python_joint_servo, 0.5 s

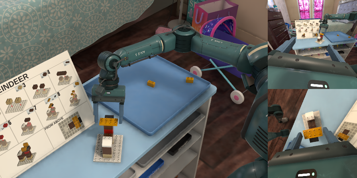R joints 87 38 -87 72 -75 78 -55, 567 -175 118, 1 36 -93, 100 -3 0, 74. L joints -34 50 48 130 129 -50 113, 361 292 266, 63 -78 -7, -77 -59 -24, 110. Torso joints 249. Base. Camera 482 741 1039, 0 -76 -65, -100 -1 2
right.servo_j([1.512, 0.660, -1.511, 1.262, -1.315, 1.365, -0.966])
right.gripper.move(0.074)
left.servo_j([-0.598, 0.874, 0.842, 2.278, 2.257, -0.881, 1.969])
left.gripper.move(0.110)
torso.move(0.249)
base.move(0.000, 0.000, 0.000)

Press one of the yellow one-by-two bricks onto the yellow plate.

right.servo_j([1.573, 0.775, -1.501, 1.423, -1.328, 1.378, -0.763])
right.gripper.move(0.034)
